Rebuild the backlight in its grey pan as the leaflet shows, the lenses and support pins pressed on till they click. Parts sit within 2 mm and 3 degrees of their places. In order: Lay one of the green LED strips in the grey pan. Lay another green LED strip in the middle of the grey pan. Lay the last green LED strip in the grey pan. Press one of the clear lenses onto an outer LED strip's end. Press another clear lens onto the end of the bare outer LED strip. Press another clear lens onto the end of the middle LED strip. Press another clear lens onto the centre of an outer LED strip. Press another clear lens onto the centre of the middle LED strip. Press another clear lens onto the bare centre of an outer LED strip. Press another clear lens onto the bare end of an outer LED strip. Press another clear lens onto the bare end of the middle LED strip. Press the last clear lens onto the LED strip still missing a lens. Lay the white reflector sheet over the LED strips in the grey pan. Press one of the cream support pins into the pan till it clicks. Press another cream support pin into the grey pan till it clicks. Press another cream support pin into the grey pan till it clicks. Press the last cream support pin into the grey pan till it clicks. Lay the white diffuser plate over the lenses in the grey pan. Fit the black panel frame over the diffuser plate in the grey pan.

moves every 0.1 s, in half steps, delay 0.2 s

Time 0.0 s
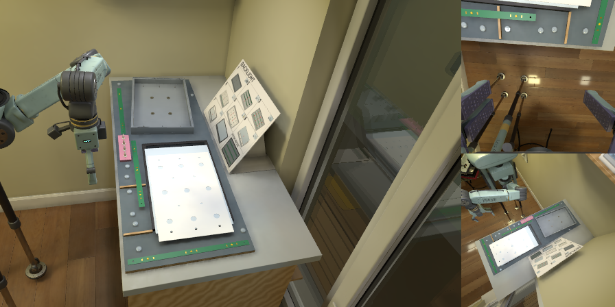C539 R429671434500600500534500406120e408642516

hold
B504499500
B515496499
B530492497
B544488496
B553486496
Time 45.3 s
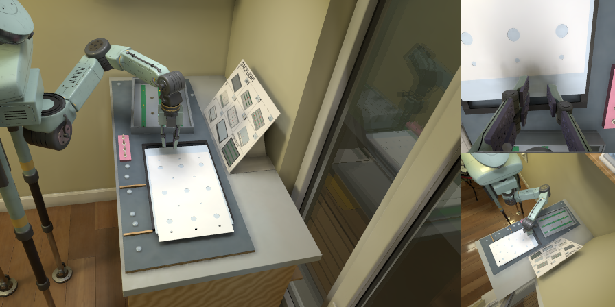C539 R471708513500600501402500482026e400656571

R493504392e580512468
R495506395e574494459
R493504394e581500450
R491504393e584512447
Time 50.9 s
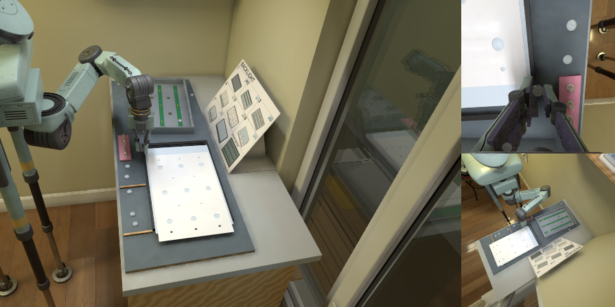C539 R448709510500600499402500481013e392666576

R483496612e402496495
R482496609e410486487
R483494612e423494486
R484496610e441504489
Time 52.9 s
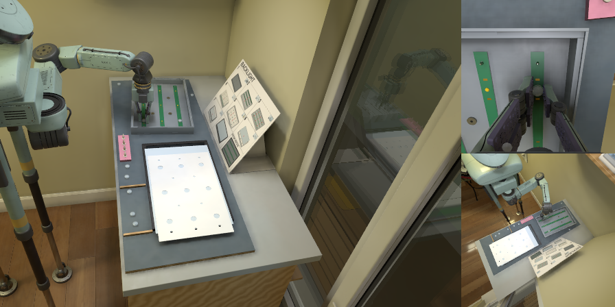C539 R439718565500600501402500482013e350669573

R500496500
R500494500
R500494500
hold
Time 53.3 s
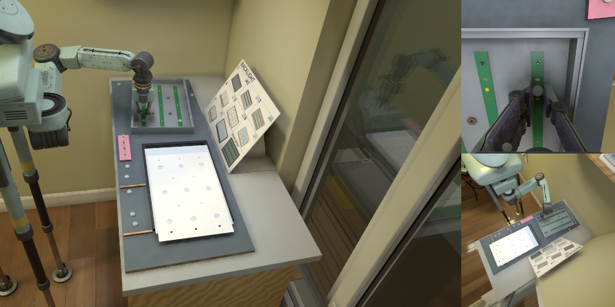C539 R439717565500600500402500482013e350669573

hold
R500502500
R500504500500500500510
R500504500500500500508
hold
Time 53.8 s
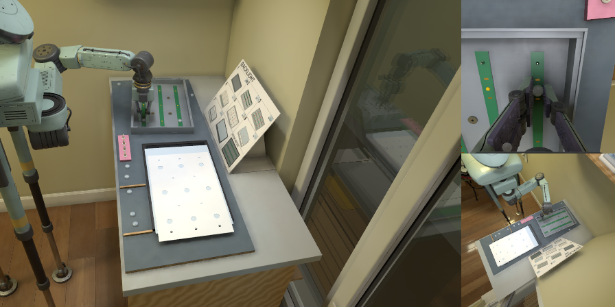C539 R439717565500600500402500482013e350669574

hold
R501494496500500500504
R504464480e507474496
R505436460e512458493
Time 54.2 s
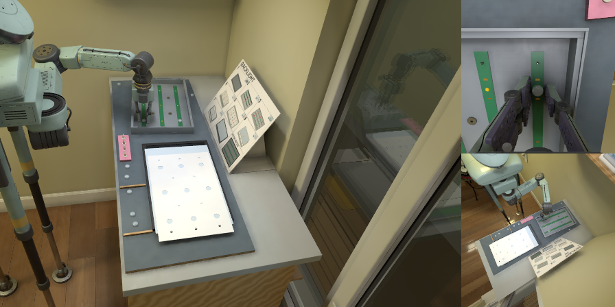C539 R439718565500600500402500482022e350670574

R509446432e520460495
R512470408e530466498
R514492400e535470500
R515500396e544470500
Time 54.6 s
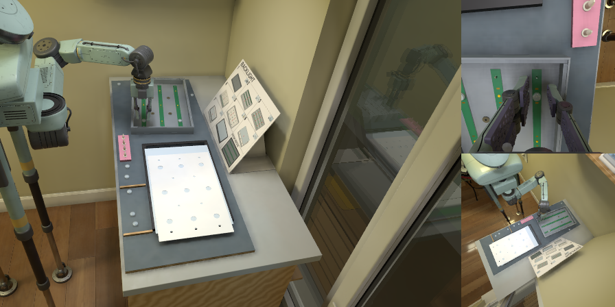C539 R440707554500600500402500482026e353663573

R513504394e552472500
R515506396e560478502
R515506396e576500511
R513504394e585500507
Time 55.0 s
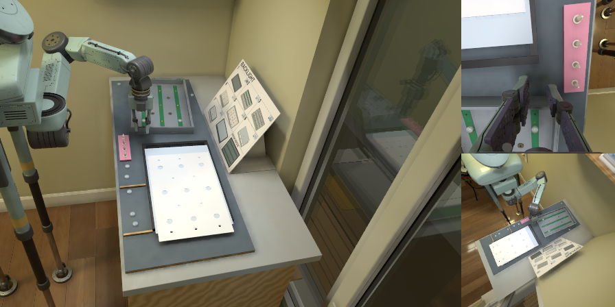C539 R443707532500600501402500482026e362656572

R513506394e597502503
R514506398e601500495
R515506394e615506489
R515506396e618508479
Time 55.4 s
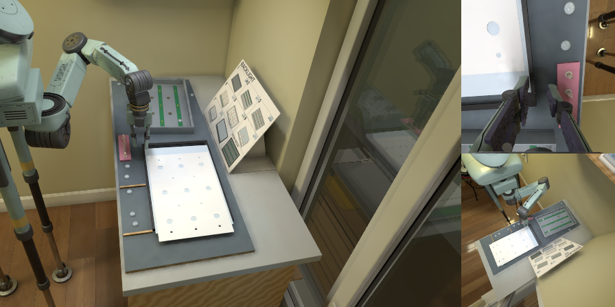C539 R446708509500600501402500482026e380654573

R514506398e623516470
R515504396e620508459
R515504394e623512448
R514506398e609502437
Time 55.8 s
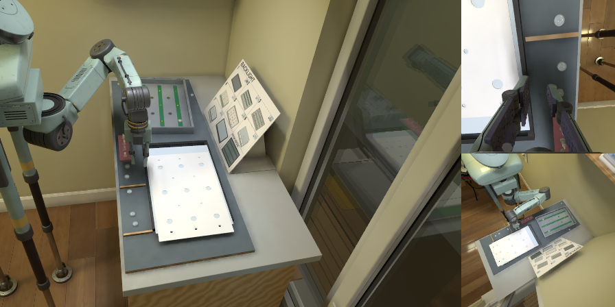C539 R449709487500600501402500482026e406655568

R515506396e606504428
R515504396e600508420
R514504398
R514506398e579506410
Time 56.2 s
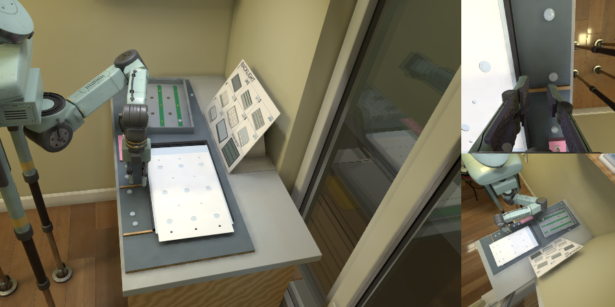C539 R452710464499600501402500482026e431656554

R514506398e576520407
R514508398e564512406
R511514418e540500424
R509516440
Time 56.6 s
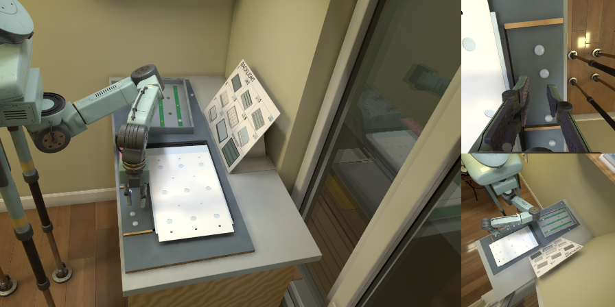C539 R455712442499600501402499482026e449658534

R507510469
hold
R500500500
hold
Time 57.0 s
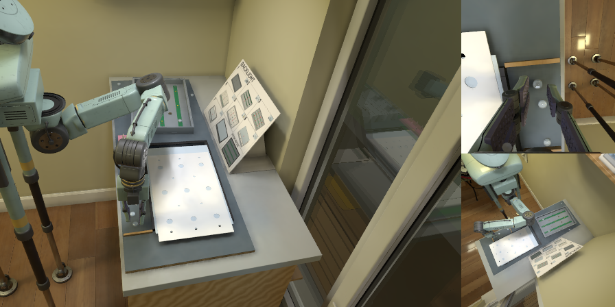C539 R457714431499600501402500482026e456658521

R500504500
R499522502
R499540504500498500500
R499532502
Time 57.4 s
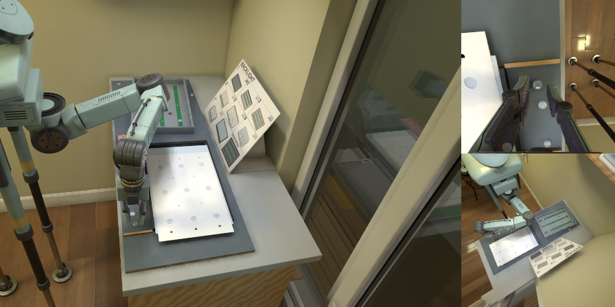C539 R457715431500600500402500482026e456658521

hold
hold
R500500500500500500481
hold
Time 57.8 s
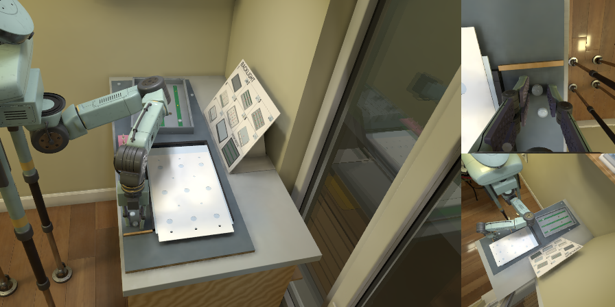C539 R457720431500600500402500481026e457661522

hold
hold
hold
hold
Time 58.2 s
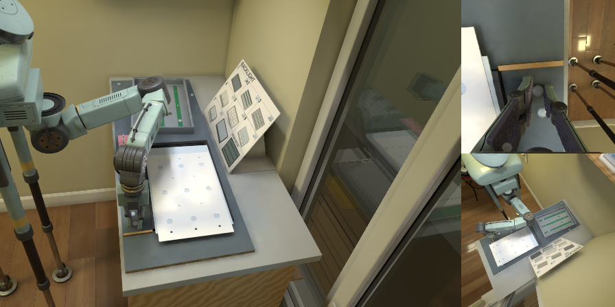C539 R457720431500600500402500481015e457661522

hold
hold
R501496502
R502480515
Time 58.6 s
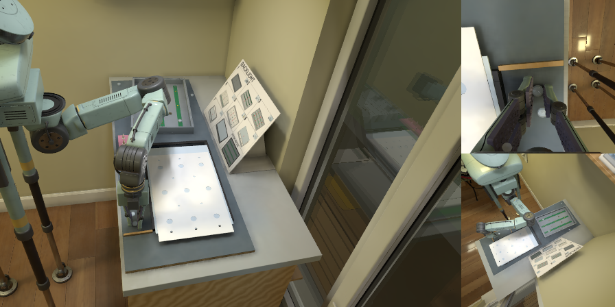C539 R457720431500600500402500481014e457661522

R501466534e480484534
R499466564e466488563
R499476591e455504587
R500486604e446514597
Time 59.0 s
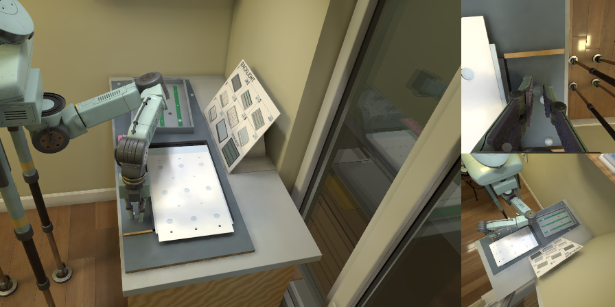C539 R457715436500600500402500481014e455660525

R501490606e438516593
R502494604e436524588
R500496604e430528584
R499496606e424526576
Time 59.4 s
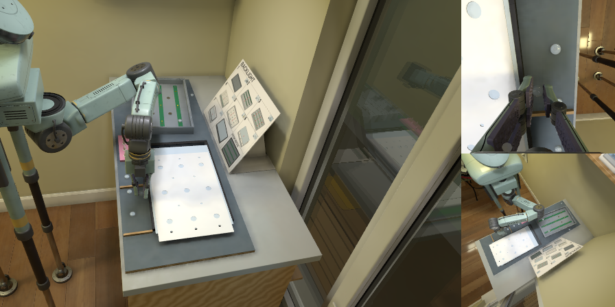C539 R457712459500600499402500481014e443662545

R501494606e408506574
R502494604e401494563
R501494606e401498555
R500494604e398492546
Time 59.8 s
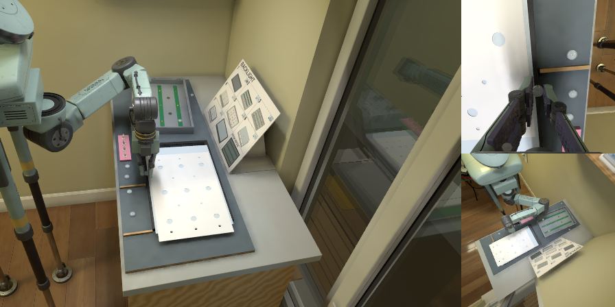C539 R457711482500600499402500481014e426666562

R501494606e402498539
R501494606e404494529
R501494606e404490523
R501494608e414500517
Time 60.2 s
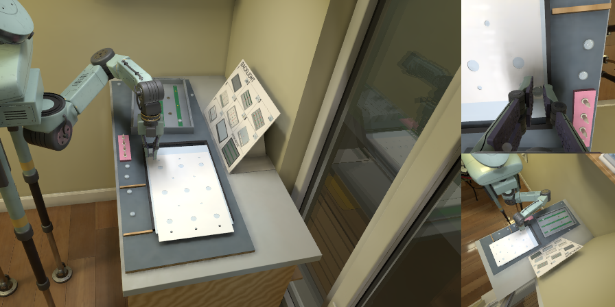C539 R457710504500600499402500481014e404666573

R501496606e423494509
R502496604e429484503
R500494602e443498503
R499494606e451512505
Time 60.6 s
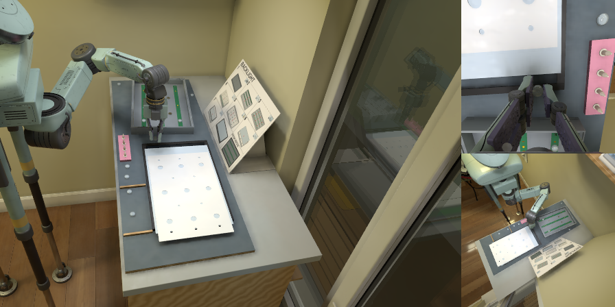C539 R457709527500600499402499481014e385665576

R501496606e459498499
R501496606e460480493
R500500602e470490496
R502510588e483510501
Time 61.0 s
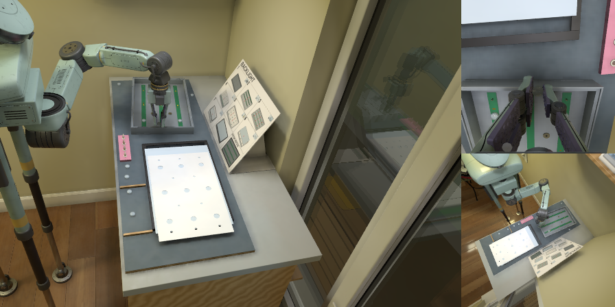C539 R457707550499600499402499481014e374665577

R501520569e486518504
R502516538
hold
R502502501
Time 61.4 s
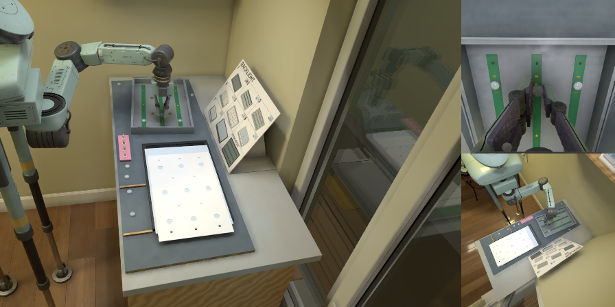C539 R457710568500600499402499481014e369666577

hold
R501504498
R501524498
R501544498498502499500
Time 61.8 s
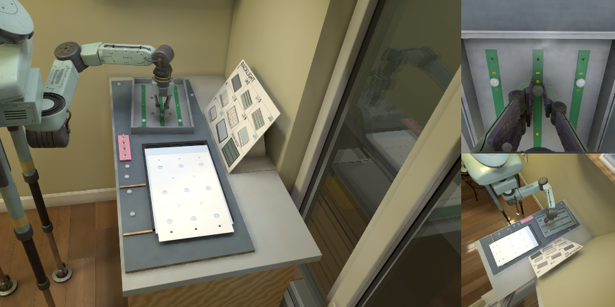C539 R457710568500600500402500481014e369666577

R502544501
R500534500501500498500e498512501
R500522500
R500524500500500500500
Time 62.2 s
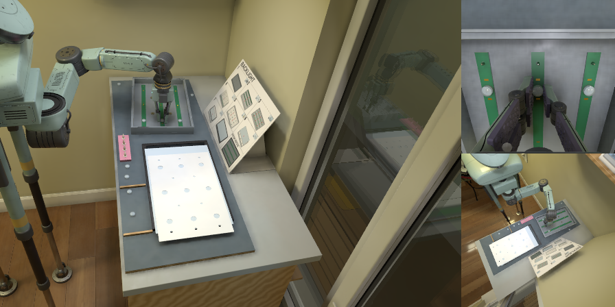C539 R457718568500600499402500482014e369671578

R500510500
R500496500
R500492500
hold
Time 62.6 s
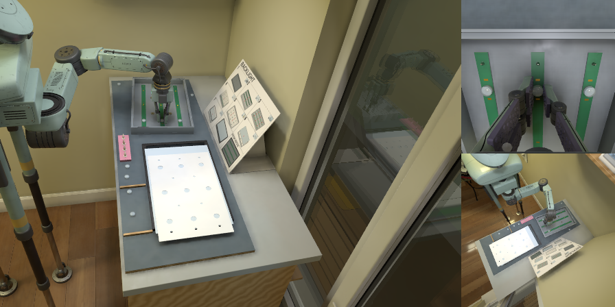C539 R457718568501600500402501482014e368670578

hold
hold
R500502500
R500504500500500500510
R500504500500500500508
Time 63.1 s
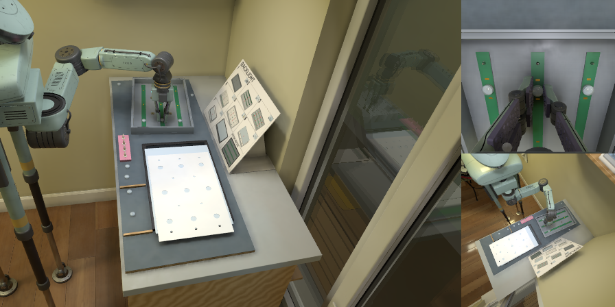C539 R457717568500600500402500482014e368670577

hold
hold
R501494496500500500504
R500464479e504476495
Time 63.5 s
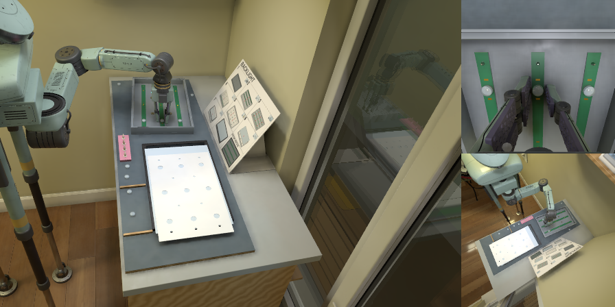C539 R457718568500600500402500482022e368670578

R498438456e509456490
R496444426
R496470403
R496492395e522482496
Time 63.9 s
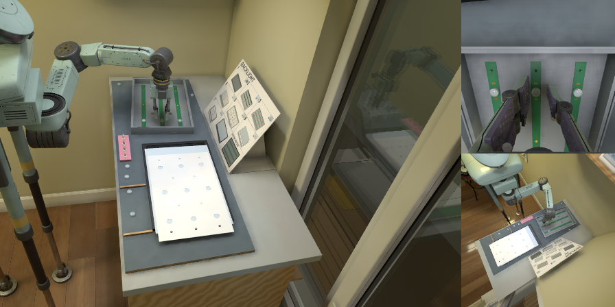C539 R457709562501600500402501482026e369666577

R497502393e529478494
R495504393e535478493
R496506389e541476493
R496506391e549474489
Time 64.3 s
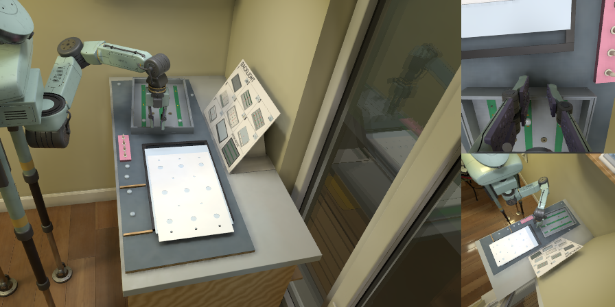C539 R456707539501600501402501482026e374661575

R497506393e557482489
R497506393e574506494
R495506393e582504490
R496506391e592506484
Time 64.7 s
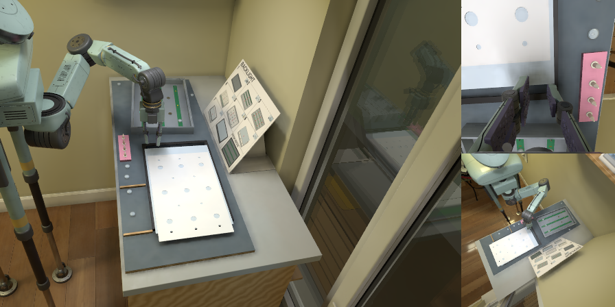C539 R455708516500600501402501482026e384655573

R497504393e598506476
R498506391e599498466
R497506393e604504457
R495506393e602500448
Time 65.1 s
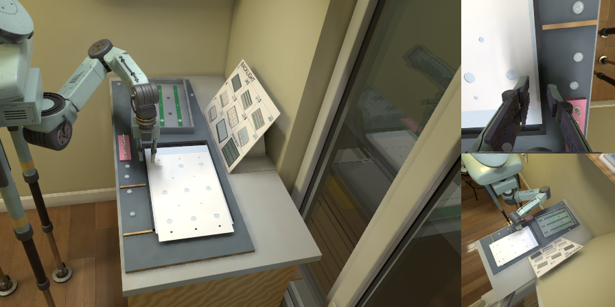C539 R455709492500600500402500482026e404656569

R497506393e600504439
R496506395e599506430
R496506395e591502422
R497506393e591512414
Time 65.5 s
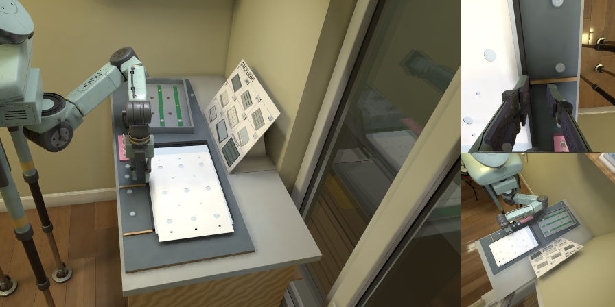C539 R454711469500600500402500482026e426655558

R496508397e579512412
R497514414
R499516437
R499510468
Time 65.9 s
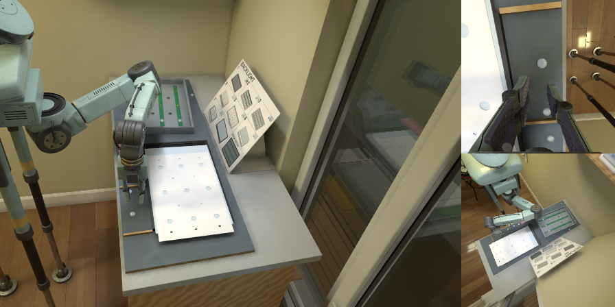C539 R453712447500600500402500482026e446657539

R501504490
hold
hold
R500522500
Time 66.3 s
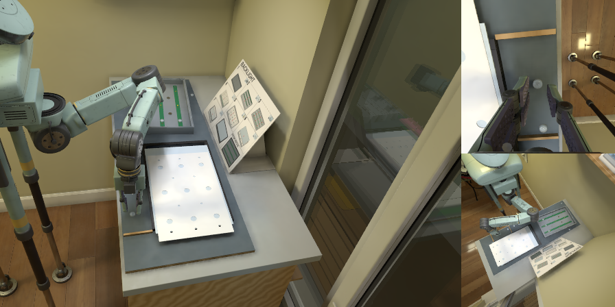C539 R453714441500600500402500482026e451657531

R500542500
R500534500500500500481
hold
hold
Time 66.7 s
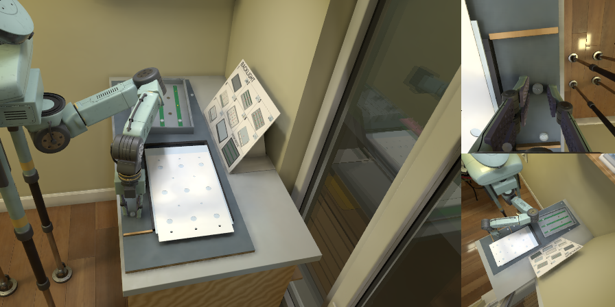C539 R453720441500600500402500482026e452659531

hold
hold
hold
hold
